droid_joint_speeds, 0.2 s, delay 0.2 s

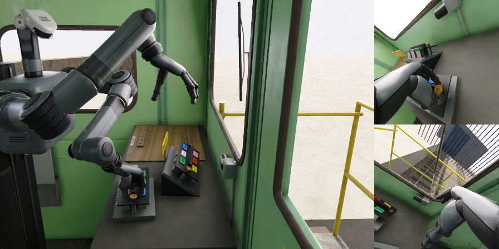R joints 80 65 -35 95 -107 99 -139, 562 -153 413, 0 0 -100, 100 0 0, 96, tips 17 -13 122, 29 106 123, 6 107 125, -18 107 121. L joints 103 -3 -94 84 85 -101 159, 427 -179 85, -1 2 -100, -60 -80 -1, 10, tips 17 -27 123, 25 -65 124, 6 -44 75, -13 -40 67. Torso joints 670. Base. Camera 655 -1095 639, -5 95 -31, 100 6 1

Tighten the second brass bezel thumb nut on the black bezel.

[0.01, -0.02, -0.01, -0.01, -0.01, 0.00, 0.00, 0.00, 0.000, 0.000, 0.000, 0.000, 0.000, 0.000, 0.000, 0.000, 0.000, 0.000, 0.000, 0.000, 0.07, 0.56, -0.32, 0.78, -0.96, 0.90, -1.07, 1.00, -0.008, 0.024, 0.027, -0.001, -0.023, 0.031, 0.000, 0.000, -0.012, 0.000, -0.001, -0.012, 0.001, 0.000, 0.000, 0.00]
